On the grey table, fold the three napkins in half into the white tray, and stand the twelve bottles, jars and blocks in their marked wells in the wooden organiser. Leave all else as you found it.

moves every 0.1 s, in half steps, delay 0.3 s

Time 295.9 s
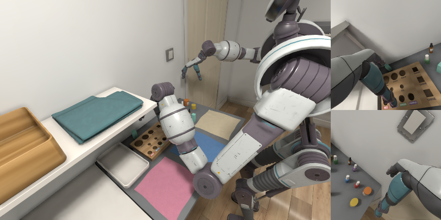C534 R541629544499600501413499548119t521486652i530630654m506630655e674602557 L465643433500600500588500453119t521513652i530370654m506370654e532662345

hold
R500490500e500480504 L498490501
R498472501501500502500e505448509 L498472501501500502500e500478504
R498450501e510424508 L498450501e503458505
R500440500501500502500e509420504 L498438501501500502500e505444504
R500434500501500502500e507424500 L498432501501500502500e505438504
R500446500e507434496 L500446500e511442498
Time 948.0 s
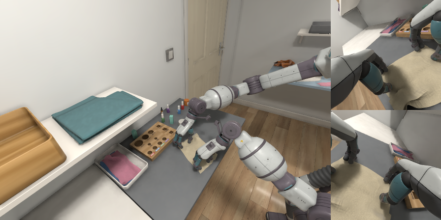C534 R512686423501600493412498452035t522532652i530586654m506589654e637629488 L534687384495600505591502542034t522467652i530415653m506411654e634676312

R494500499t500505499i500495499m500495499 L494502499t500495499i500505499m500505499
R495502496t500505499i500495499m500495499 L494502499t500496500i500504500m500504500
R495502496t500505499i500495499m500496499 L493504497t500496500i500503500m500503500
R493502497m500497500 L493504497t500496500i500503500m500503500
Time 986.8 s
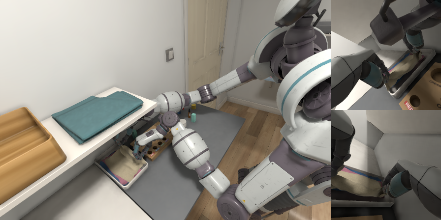C534 R418666415465592481420460456000t521554651i529567653m506567653e559638488 L451666388467592481580538546000t521446650i530433653m505432653e553671324

R495498496499500503500 L497498495
R490494492 L492496491497500502500
R487494487499500506500 L487494487496500505500
R483494484497500507500 L484492486497500507500
R482496483495500508500 L482494483495500508500
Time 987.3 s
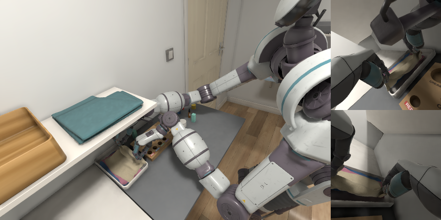C534 R417666414464591480420459456000t521554651i529567653m506567653e558638487 L450666387466592480580539546000t521446650i530433653m505432653e553671323

R480494482495500508500 L481496481495500508500e489494474
R481498481496500509500 L480500479496500509500
R480500479495500510500 L480500479496500509500
R480504479495500510500 L482502478494500509500
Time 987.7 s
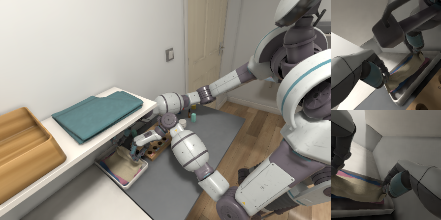C534 R413665411459589478422454458000t521554651i529567653m506567653e557639484 L447664383462590477578544544000t521446650i530433653m505432653e551670319

R480502479495500510500 L481502481494500509500
R481504481496500509500 L481506481496502509500
R481506481495500508500 L482506478496500509500
R480506479494500509500 L482506478496500509500
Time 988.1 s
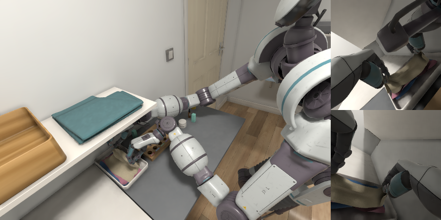C534 R408665406453584475426447459000t521554651i529567653m506567653e555641480 L442664379456586474575551542000t521446650i530433653m505432653e550669315

R480506479496500509500 L480504479495500508500
R481508481496500509500 L482508478495500508500
R483508480495500508500 L482508478495500508500e494494475
R486510481496500505500 L484512482497500507500e495494477
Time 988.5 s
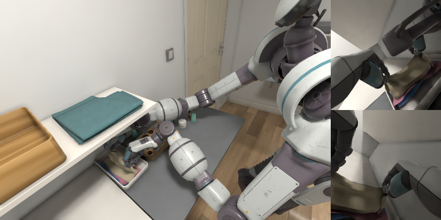C534 R404666402448581472429441461000t521554651i529567653m506567653e553641476 L438666374451582472572557541000t521446650i530433653m505432653e550669310

R487508482499500506500 L486510485499500506500
R488506488499500506500 L490508487498500504500
R492506491 L492506491
R495504496498500501500 L495502496
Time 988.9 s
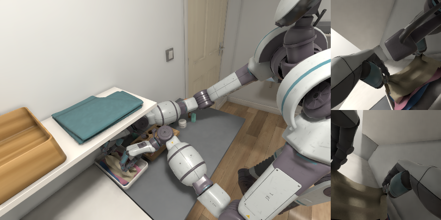C534 R400667398444578470432437462000t521554651i529567653m506567653e551641473 L434667370447579470569561539000t521446650i530433653m505432653e549668306

R499502498
hold
hold
hold
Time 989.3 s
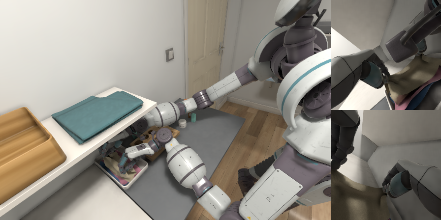C534 R399668397443576469433436463000t521554651i529567653m506567653e550640472 L433668369446578469568562539000t521446650i530433653m505432653e549668305

R500504500 L501504502
R501510502 L501508502499500503500
R502514503 L502512503
R505514504 L503514505
R506514506501502497500 L504514507
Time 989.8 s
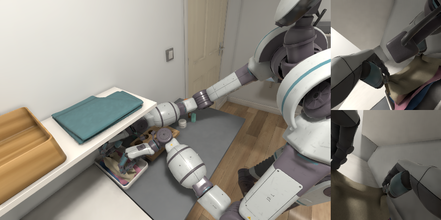C534 R399669397443576469433436463000t521554651i529567653m506567653e550640472 L433669369446578469568563539000t521446650i530433653m505432653e549668305

R507516507 L504516507
R507514507501500497500 L507514507501502497500
R506512510502500496500 L508512509502502496500
R507512512502500496500 L509510511502500496500
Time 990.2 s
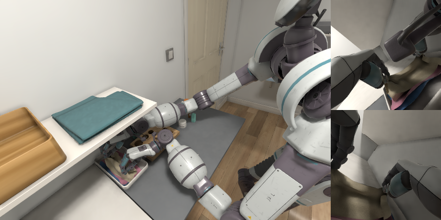C534 R401672398444577470432437463000t521554651i529567653m506567653e551642472 L434672370445578469567563539000t521446650i530433653m505432653e551669306

R508512514502500496500 L510512513502500496500
R508510514502500496500 L508512514502500496500
R508510514504500495500 L508512514504500495500
R509512511503500493500 L509510511503500493500
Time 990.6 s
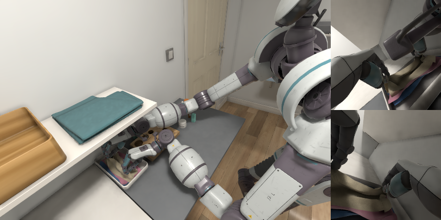C534 R402675400446579471431438462000t521554651i529567653m506567653e552642473 L436674372447579470569561539000t521446650i530433653m505432653e552669307

R509510511503500493500 L509508511503500493500e500502507
R509510511503500493500 L509508511503500493500e497502507
R506508510503500493500 L506508510504500495500
R504506507 L504506507502500496500
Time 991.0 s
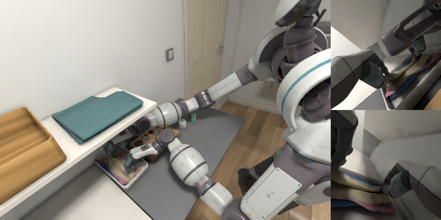C534 R404677403449582473428442461000t521554651i529567653m506567653e553642475 L438677375450582472572557540000t521446650i530433653m505432653e553670310

R505504504501500497500 L505504504502500496500
R504504502 L504504502
R501502502502500499500
R500500500
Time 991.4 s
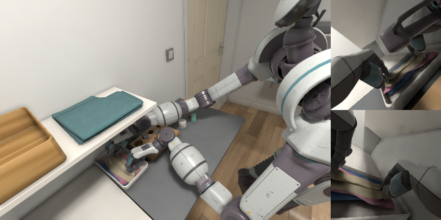C534 R405679405452584474426445460000t521555651i529567653m506567653e554642476 L439678377453584474573554541000t521445650i530433653m505432653e553671311

hold
hold
hold
R501494502 L501494502
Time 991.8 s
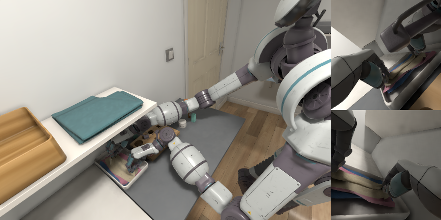C534 R406679405452584474426446460000t521555651i529567653m506567653e554642476 L439678377453585474574553542000t521445650i530433653m505432653e553671311

R501486502 L502486503
R503480505 L503480505
R506478506 L506480506499498498500
R508476509 L507478507
R510474508501498497500 L508476509501500497500
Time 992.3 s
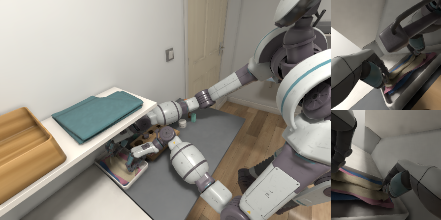C534 R406676405452584474426446460000t521555651i529567653m506567653e554642477 L440676378453585474574553542000t521446650i530433653m505432653e553671312

R511476510 L511478510501500497500
R511478510 L512480512
R513484513501500497500 L513482513501500497500
R515482517502500496500 L515480517502500496500e494498513
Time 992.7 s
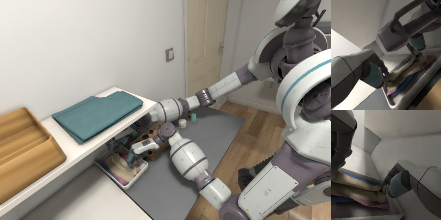C534 R408671407453585474426447459000t521555651i529567653m506567653e555641480 L442671380455586474574552542000t521446650i530433653m505432653e552671314

R518482517504500495500 L516482518504500495500
R518486517501500494500 L519486519501498494500
R519492519501500494500 L519490519501498494500
R520496521502500496500 L519494519502500496500
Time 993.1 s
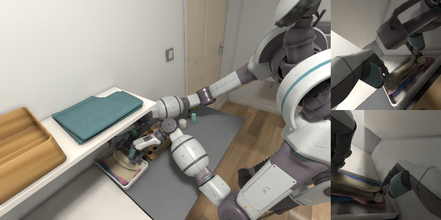C534 R411667410455586476425449458000t521555651i529567653m506567653e557640483 L445668383457587476576549543000t521446650i530433653m505432653e551670317

R518498517504500495500 L518500517502500496500
R516500514501500494500 L517502516502500496500
R512500512502500496500 L512502512502500496500
R511504510 L510502508
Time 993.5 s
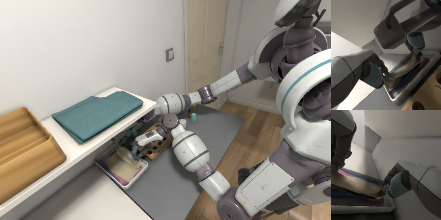C534 R415667414458588477423452458000t521555651i529567653m506567653e559640486 L449666386460589477577547544000t521446650i530433653m505432653e552671321

hold
R501500502499500498500
L500502500
hold
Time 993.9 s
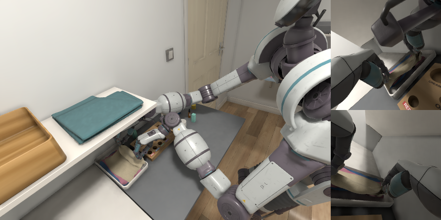C534 R418667416460589478422454457000t521555651i529567653m506567653e562639489 L451667389462590478578544545000t521446650i530433653m505432653e554672323

hold
hold
hold
R498498497499500503500 L498496497
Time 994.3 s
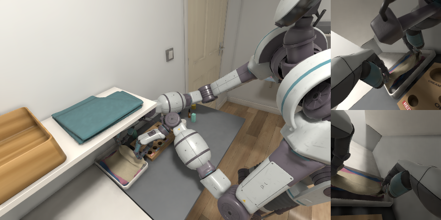C534 R417667416460589478422455458000t521555651i529567653m506567653e561639489 L451667389462590478578544545000t521445650i530433653m505432653e554672323

R494496494 L494494494499500503500
R492496491499500506500 L489492490498500504500
R488494488497500507500 L488492488497502507500e488494481
R487496487495500508500 L487492487495502508500
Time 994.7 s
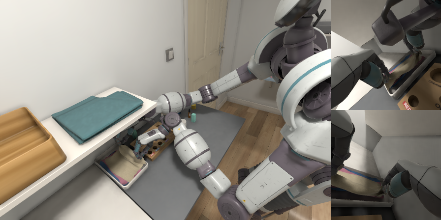C534 R417666416459589478422454458000t521555651i529567653m506567653e561640489 L451666388461589477577545545000t521446650i530433653m505432653e553672323

R484496486495500508500 L486494485495500508500
R486500485496500509500 L486498485495500508500
R484502486495500510500 L484502486496500509500
R485504483495500510500 L485506483496500509500
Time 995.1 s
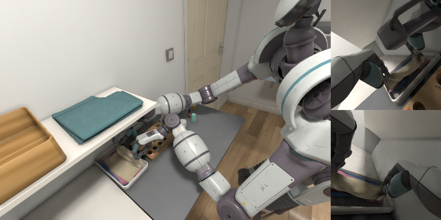C534 R414665413455586475425449459000t521555651i529567653m506567653e560640486 L448665385457587475575550543000t521446650i530433653m505432653e551671319

R485506483496500509500 L485506483495500508500
R485508483496500509500 L485506483495500508500
R484508486495500508500 L484506486496500509500
R485510488495500508500 L486510485496500509500
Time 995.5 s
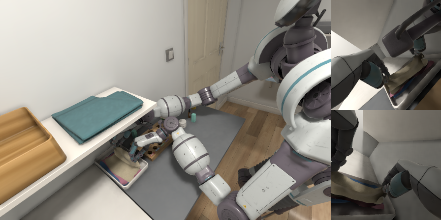C534 R411666410449582473429442460000t521555651i529567653m506567653e559642483 L444665382452583472572556541000t521446650i530433653m505432653e551670316

R488512488497500507500 L486512485495500508500
R491516489496500505500 L490516487495500508500
R494518494498500504500 L493518493e498498485
R500520500 L500522500
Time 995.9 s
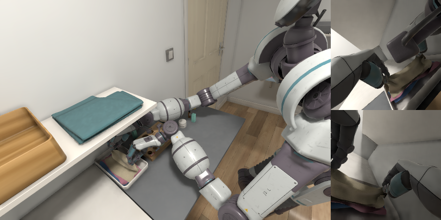C534 R408668407445578470432437462000t521555651i529567653m506567653e558642481 L441667379447579469568561539000t521446650i530433653m505432653e551670312

R506520506502500499500 L504520507
R509518511502500496500 L509518511501500497500t502492498
R510516513502500496500 L510516513502500496500
R510516513501500494500 L511514514504500495500
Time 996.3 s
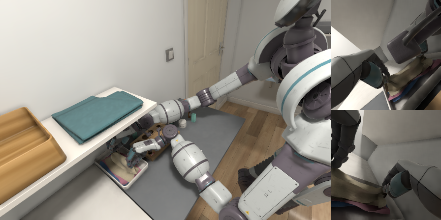C534 R407671406444577469433436463000t521555651i529567653m506567653e557642481 L440670378445577469567563538000t521445650i530433653m505432653e551670310

R511512514503500493500 L511512514503500493500t502492497m501502499
R512510516505500492500 L511510514503500493500i500508497
R512510516505500492500 L512510516505500492500
R512508516503500493500 L514508515505500492500m500503499
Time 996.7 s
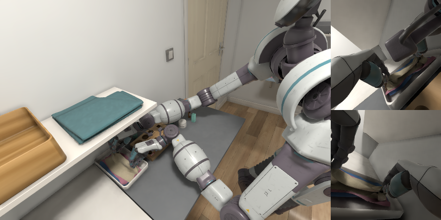C534 R409675409447580471430439462000t521555651i529567653m506567653e559642483 L443674381448580470569560539000t521445651i530432653m506432653e553671313

R511506514503500493500 L511504514503500493500
R508506509 L508502509502500496500
R506502506502500496500 L504500507501500497500
R502502503 L502502503501500497500
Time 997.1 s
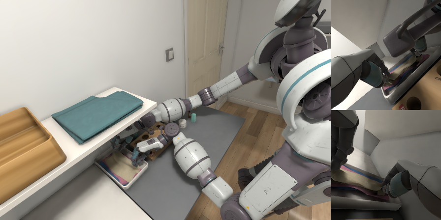C534 R412677413451583473427444460000t521555651i529567653m506567653e561642485 L446676384452583472572556541000t521445651i530433653m506432653e555672316

hold
hold
hold
R504500502 L504500502
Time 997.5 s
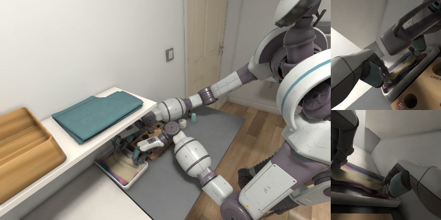C534 R413677413452584474427446459000t521555651i529567653m506567653e561642485 L446676386453584473573554541000t521445651i530433653m506432653e555672318

R506498506 L506500506
R509498511501500497500 L509500511502500499500e499500503
R510498513 L512500512
R510500513501500497500 L513502513502500496500
R512500512501500497500 L513504513
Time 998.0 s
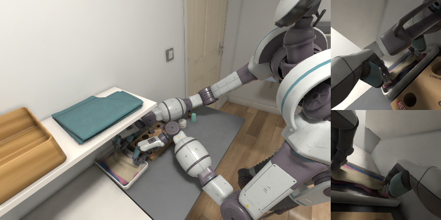C534 R414677414452584474426446459000t521555651i529567653m506567653e562642486 L447676386453584473573554542000t521445651i530433653m506432653e555672318

R510500513501500497500 L511502514
R511502514502500496500 L511504514501500497500
R511504514502500496500 L511504514502500496500
R513504513 L513504513
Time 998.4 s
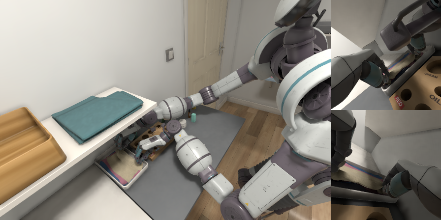C534 R416677417454585475425448459000t521555651i529567653m506567653e564641489 L450677389455585474574552542000t521445651i530433653m506432653e556672320

R512506512501500497500 L513506513501500497500
R512506512 L510508513501500497500
R509504511501500497500 L508506509
R505504509 L506506506502500499500
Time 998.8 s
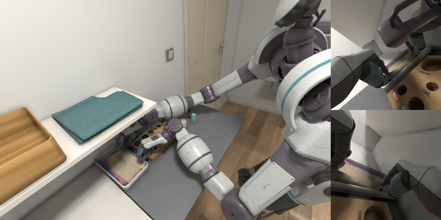C534 R419678420456586476424450459000t521555650i529567653m506567653e566641491 L452678392456587475575550543000t521445651i530433653m506432653e558673323

L502502503
hold
hold
hold
